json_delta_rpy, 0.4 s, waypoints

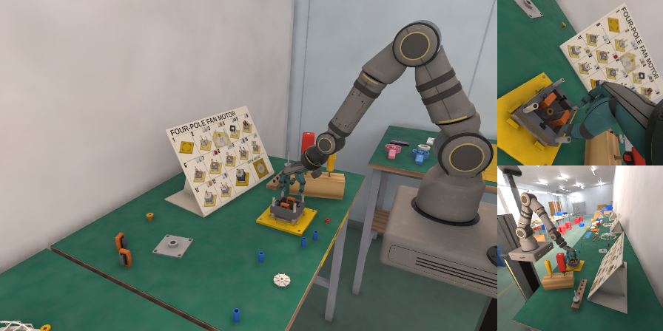R 470 -24 89, 1 -13 -99, 100 -2 2, 25, tips 12 14 104, 12 65 105, 6 37 62. Base. Camera 150 857 577, 44 -81 -40, -88 -48 1

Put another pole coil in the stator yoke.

{"arm": {"position": {"x": 0.2, "y": -0.4, "z": 31.8}, "rotation": {"roll": 0.1, "pitch": 0.1, "yaw": -0.4}, "grip": 0.31, "thumb": {"thumb_x": 0.1, "thumb_y": -0.2, "thumb_z": 0.0}, "middle": {"middle_x": 0.0, "middle_y": 0.2, "middle_z": -0.1}}, "base": {"forward": 0.2, "left": -0.3, "turn_left": 0.0}}
